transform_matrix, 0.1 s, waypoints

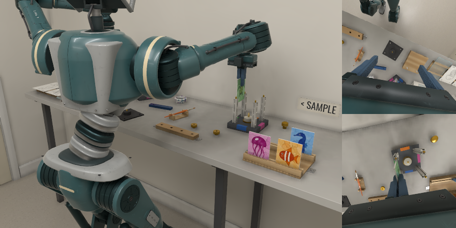R 564 -285 190, 0 -1 -100, -11 -99 1, 2. L 367 255 285, 0 0 -100, 0 100 0, 110. Base. Camera -747 -707 562, 81 47 -35, 50 -87 -1
right matrix: 0.994 -0.113 0.000 0.564 -0.113 -0.994 -0.007 -0.285 0.001 0.007 -1.000 0.190; gripper: 0.002
left matrix: -1.000 -0.002 0.001 0.367 -0.002 1.000 0.000 0.255 -0.001 0.000 -1.000 0.285; gripper: 0.110
base: 0.000 0.000 0.000

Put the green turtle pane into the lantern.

right matrix: 0.994 -0.113 0.000 0.564 -0.113 -0.994 -0.007 -0.285 0.001 0.007 -1.000 0.134; gripper: 0.000
base: 0.000 0.000 0.001
